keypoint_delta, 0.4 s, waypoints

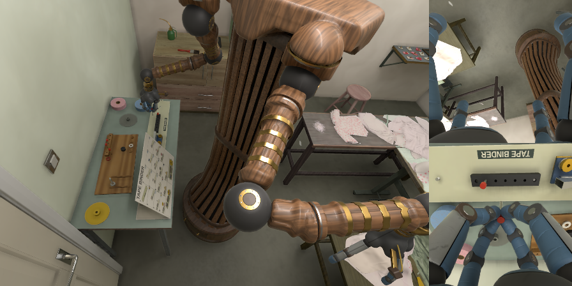R -323 1185 1167, -1 100 0, -69 0 -72, 7, tips 0 -13 178, 14 0 178, 0 14 178, -13 -1 179. L 535 737 192, 0 100 0, -91 0 -42, 195, tips 0 110 179, 110 0 179, 0 -110 179, -110 0 179. Base. Camera 1339, 8 79 60, 100 -10 0

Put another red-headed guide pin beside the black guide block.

R525515514498499494508500504t500512493i482500489m501485491r519501489 L500500499499501501499500501 B500500500
